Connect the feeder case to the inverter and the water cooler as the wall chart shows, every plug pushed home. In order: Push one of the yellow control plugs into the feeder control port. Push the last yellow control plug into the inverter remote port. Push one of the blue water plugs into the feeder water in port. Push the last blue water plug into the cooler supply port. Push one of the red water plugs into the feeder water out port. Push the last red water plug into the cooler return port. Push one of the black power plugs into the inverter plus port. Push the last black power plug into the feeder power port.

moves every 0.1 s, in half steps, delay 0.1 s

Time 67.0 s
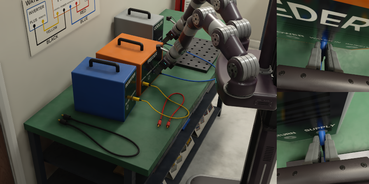C534 R541771792445579528545500589014e591669738 L525771698449582526545500589014e574667646

hold
R504498495500500500518 L505498498500500500518
hold
hold
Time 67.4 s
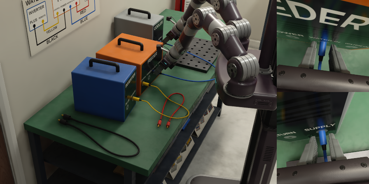C534 R541771792445579528545500589032e591669738 L525771699449582525545500590032e574667647

R501498498
R501496496 L502496494
R512482492 L512482490
R526466482500498500500 L526468482
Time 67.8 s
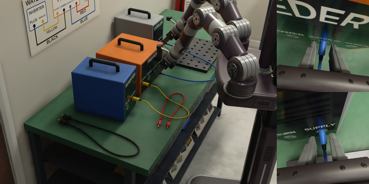C534 R542771791445579528545500589032e591668737 L526769698449582525545500590032e575665646

R540452466500492500500 L535456468499492497500
R545448448500484500500 L539458453497484490500
R540462434500474500500 L527474444493476485500
R529480423498466499500 L513494441492470480500
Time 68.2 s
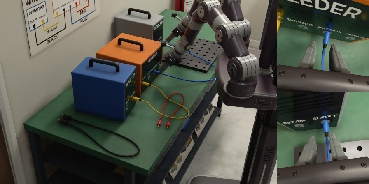C534 R550761782443579523536500593032e597657734 L533762690451585519536499593032e578655643

R521490420498462499500 L506506443493466478500
R519494420498460499500 L506508443495466479500
R522492418498458499500 L507506441496466482500
R524492417498458499500 L507504441496464482500
